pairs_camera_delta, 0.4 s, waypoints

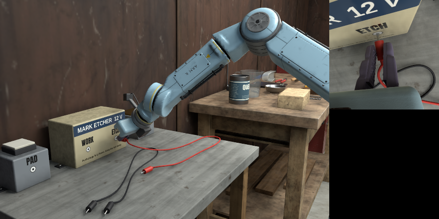R -127 84 1023, -59 58 56, 58 -18 79, 12. Base. Camera 372, -1 -97 -23

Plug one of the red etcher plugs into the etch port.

position x=-9 y=-1 z=+6 rotation rx=+0.0 ry=-0.1 rz=+0.1 grip=-12 | base forward=+0 left=+0 turn_left=+0.0
